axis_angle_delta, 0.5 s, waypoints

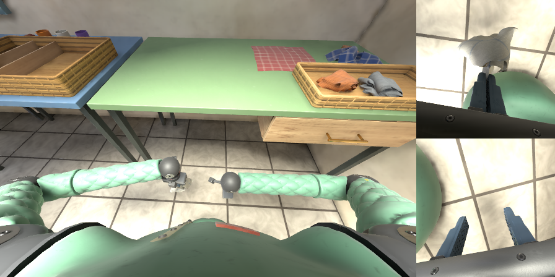R 384 -98 322, 17 0 -98, 98 -5 17, 56. L 394 164 367, 0 0 -100, -14 -99 0, 2. Base. Head 0 52. Camera 131 1 1118, 61 0 -79, 0 -100 0

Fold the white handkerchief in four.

right position: 0.0 0.0 0.0; rotation: 0.00 0.99 0.12 0.2
left position: 0.0 0.0 1.2; rotation: 0.56 0.72 -0.41 0.3; gripper: 0.0
base: -0.1 0.0 0.0
head: 0.1 0.0
